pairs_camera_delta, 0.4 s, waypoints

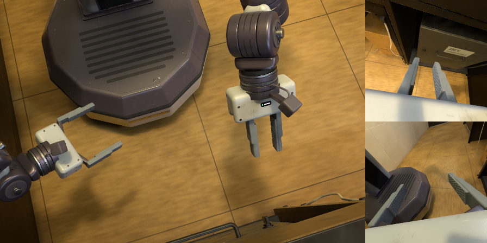R -187 13 855, 74 -45 50, 60 78 -19, 104. L 158 57 688, 20 86 47, -96 25 -6, 32. Camera 1276, 0 -25 -97

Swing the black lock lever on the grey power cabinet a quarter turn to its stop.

R: position x=+0 y=+24 z=+94 rotation rx=+0.0 ry=+0.0 rz=+0.1 | L: position x=+0 y=+24 z=+93
